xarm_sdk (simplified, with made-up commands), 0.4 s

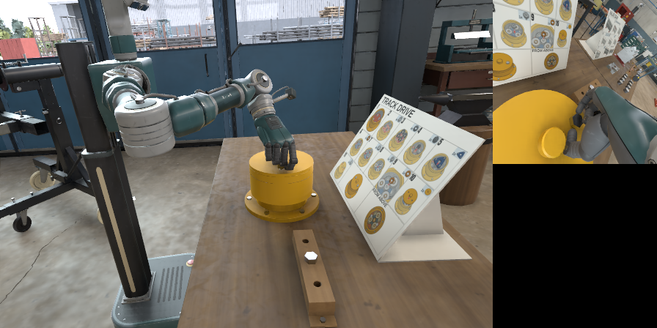R 469 -376 132, 0 0 -100, 32 -95 0, 18, tips 16 23 106, 17 69 108, 7 43 70, -10 41 61, -22 40 55. Base. Camera 304 -1056 453, 10 91 -40, 99 -13 -6
arm.set_servo_cartesian([469.0, -376.4, 131.7, -180.0, 0.2, 18.4])
arm.set_gripper_position(158)
arm.move_thumb(16.5, 23.3, 106.2)
arm.move_index(17.0, 69.4, 107.5)
arm.move_middle(6.7, 42.8, 69.6)
arm.move_ring(-10.3, 41.3, 61.2)
arm.move_little(-21.7, 39.9, 55.3)
base.move(0.0, 0.0, 0.0)

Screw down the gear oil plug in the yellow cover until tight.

arm.set_servo_cartesian([469.7, -379.5, 131.6, -179.7, 0.1, 51.8])
arm.set_gripper_position(153)
arm.move_thumb(16.7, 24.3, 106.1)
arm.move_index(17.2, 69.7, 107.6)
arm.move_middle(6.7, 43.8, 73.0)
arm.move_ring(-10.2, 41.6, 64.0)
arm.move_little(-21.5, 39.8, 57.0)
